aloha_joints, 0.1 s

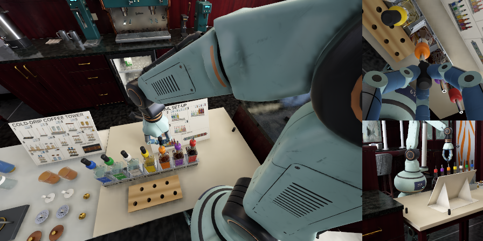R joints -27 -2 122 -3 55 102, 315 154 1104, 0 0 -100, 28 -96 0, 12, tips 0 -12 146, 13 8 146, -13 8 146. Torso joints 305. Base. Camera 40 179 1552, 58 -26 -77, -41 -91 0
[-0.464, -0.027, 2.124, -0.054, 0.959, 1.785, 0.09, 0.000, -0.012, 0.146, 0.013, 0.008, 0.146, -0.013, 0.008, 0.146, 0.305, 0.000, 0.000, 0.000]

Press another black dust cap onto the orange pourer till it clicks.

[-0.471, -0.021, 2.123, -0.055, 0.955, 1.792, 0.00, 0.000, 0.007, 0.135, -0.012, -0.006, 0.128, 0.013, -0.006, 0.127, 0.305, 0.000, 0.000, 0.000]
